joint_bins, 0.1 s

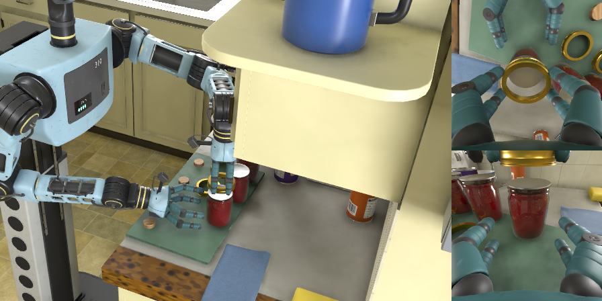R joints -28 -4 -22 119 13 -17 63, 452 -23 51, 89 41 -20, 41 -91 0, 89, tips 19 -52 131, 19 52 131, -19 52 131, -19 -52 131. L joints 78 8 -70 75 -107 103 173, 505 -1 147, 0 0 -100, -35 94 0, 60, tips 19 37 131, 19 -39 131, -19 -39 131, -19 38 131. Torso joints 783. Base. Camera 905 -1123 1041, -28 78 -56, 93 37 7

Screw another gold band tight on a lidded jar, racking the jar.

137 126 128 119 124 128 134 203 128 128 128 128 128 128 128 128 128 128 128 128 128 128 128 128 128 128 128 103 128 128 128 128 128 128 128 128 128 128 128 128 128 128 128 128
